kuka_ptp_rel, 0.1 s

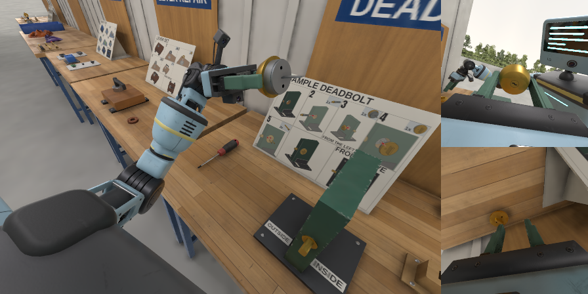R joints 89 33 -38 68 -128 92 -146, 688 -337 126, 37 9 -92, 25 95 19, 42. L joints 71 20 -9 93 -45 80 -40, 475 132 380, -30 -91 31, -94 34 9, 62. Torso joints 433. Base. Camera 172 44 492, 65 39 -65, 52 -86 0

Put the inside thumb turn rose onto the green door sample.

R: PTP_REL {A1 0.45, A2 -0.35, A3 -1.89, A4 -2.34, A5 -2.43, A6 -1.72, A7 -1.06}
L: GRIP(52.3)
